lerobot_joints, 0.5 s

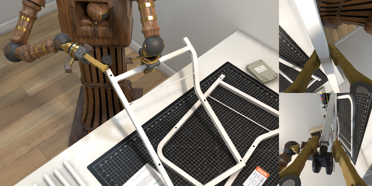R joints 45 24 125 124 31 45 144, 443 87 1008, 49 85 -18, -51 11 -85, 30. L joints 144 -7 -12 101 18 -70 106, 397 246 977, -39 -12 -91, -75 -54 39, 11. Torso joints 349. Camera 1299 252 1878, -65 -2 -76, -5 100 1
{"right_j1.pos": 45.4, "right_j2.pos": 23.7, "right_j3.pos": 124.5, "right_j4.pos": 124.4, "right_j5.pos": 31.3, "right_j6.pos": 44.5, "right_j7.pos": 143.6, "right_grip.pos": 30, "left_j1.pos": 144.3, "left_j2.pos": -7.0, "left_j3.pos": -12.3, "left_j4.pos": 100.6, "left_j5.pos": 17.5, "left_j6.pos": -69.6, "left_j7.pos": 105.6, "left_grip.pos": 11, "t1.pos": 349.0}

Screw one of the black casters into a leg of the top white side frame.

{"right_j1.pos": 83.6, "right_j2.pos": 24.2, "right_j3.pos": 104.3, "right_j4.pos": 116.0, "right_j5.pos": 62.3, "right_j6.pos": 58.8, "right_j7.pos": 97.8, "right_grip.pos": 30, "left_j1.pos": 144.3, "left_j2.pos": -7.1, "left_j3.pos": -12.4, "left_j4.pos": 100.4, "left_j5.pos": 17.4, "left_j6.pos": -69.9, "left_j7.pos": 105.7, "left_grip.pos": 0, "t1.pos": 349.0}
